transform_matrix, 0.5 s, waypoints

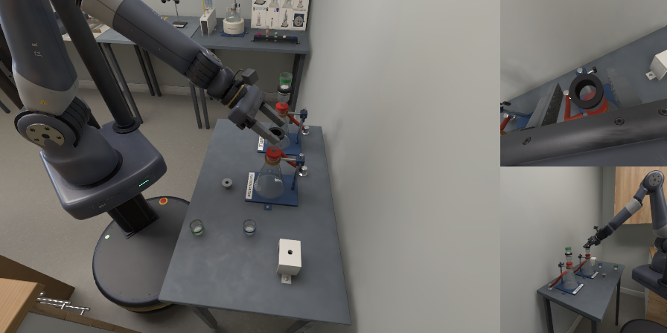R 407 397 254, 70 41 -58, 50 -87 0, 61. Camera 688 43 627, -48 45 -75, 68 74 1
matrix: 0.507 0.498 0.703 0.407 0.288 -0.867 0.407 0.397 0.812 -0.004 -0.583 0.254; gripper: 0.061

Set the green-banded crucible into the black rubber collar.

matrix: 0.536 0.426 0.729 0.377 0.243 -0.905 0.350 0.364 0.808 -0.010 -0.589 0.257; gripper: 0.058
